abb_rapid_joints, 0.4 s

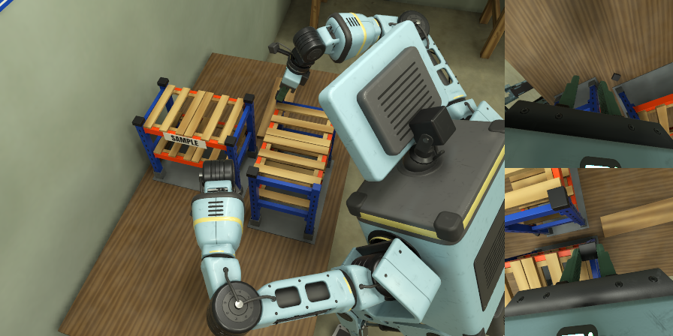R joints 147 28 -98 89 102 -81 40, 580 -104 322, 32 12 -94, 36 -93 0, 28. L joints 145 57 -105 108 106 -93 -60, 476 300 233, 0 1 -100, 94 -35 0, 35. Torso joints 382. Base. Camera 71 638 1198, 38 -43 -82, -79 -61 -4
T_ROB_R: MoveAbsJ [146.7,28.0,-97.6,89.3,101.6,-80.8,40.1], vmax, fine, tool0;
T_ROB_R: g_MoveTo 27.7;
T_ROB_L: MoveAbsJ [145.2,57.0,-104.6,108.4,105.6,-93.2,-60.4], vmax, fine, tool0;
T_ROB_L: g_MoveTo 34.6;
Set_torso [381.7];
Set_base [0.0,0.0,0.0];

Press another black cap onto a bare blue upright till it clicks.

T_ROB_R: MoveAbsJ [146.0,28.2,-97.8,90.1,100.9,-80.2,40.6], vmax, fine, tool0;
T_ROB_R: g_MoveTo 0.2;
